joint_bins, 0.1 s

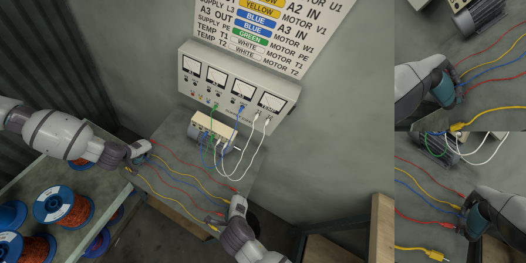R joints 73 63 -88 124 19 -64 81, 570 -229 4, 1 0 -100, 100 -1 1, 0, tips 24 45 132, 27 71 135, 8 55 85. L joints 100 59 -121 123 19 -57 95, 575 230 5, 0 0 -100, -100 2 0, 0, tips 24 -44 133, 27 -70 135, 9 -54 85. Torso joints 504. Base. Camera 336 -116 879, 49 20 -85, 49 -87 8

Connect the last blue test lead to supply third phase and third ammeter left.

129 128 129 130 130 126 127 0 128 126 128 128 129 129 128 128 127 129 129 129 129 130 127 126 0 128 128 128 128 128 128 128 128 126 128 128 128 128
